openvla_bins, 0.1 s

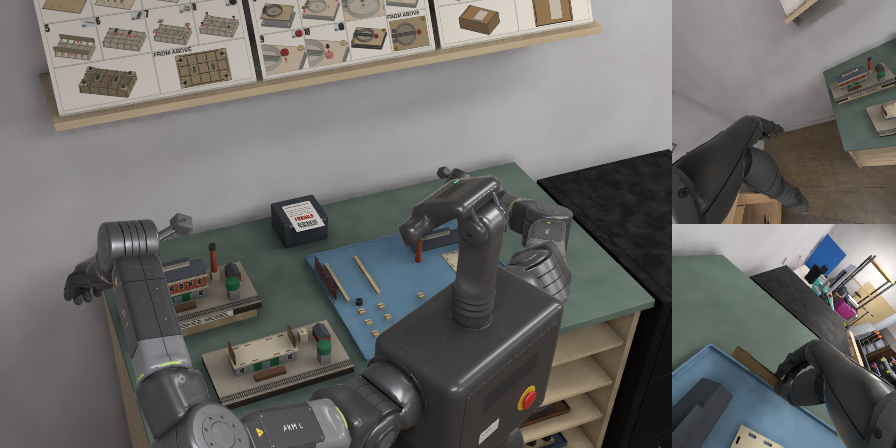R 389 25 2300, 5 78 63, 91 -30 30, 0, tips 15 41 125, 23 55 125, 6 53 126, -10 40 63, -21 39 57. L -345 134 1398, -1 80 60, 71 43 -56, 96, tips 15 12 123, 21 -106 124, 4 -106 125, -13 -107 122, -28 -104 102. Base. Camera 1454, 1 -80 -60

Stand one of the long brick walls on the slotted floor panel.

128 126 127 128 128 128 0 128 128 128 128 128 128 128 128 128 128 128 127 128 128 127 128 128 128 128 128 128 255 128 128 128 128 128 128 128 128 128 128 128 128 128 128 128 128 128 128
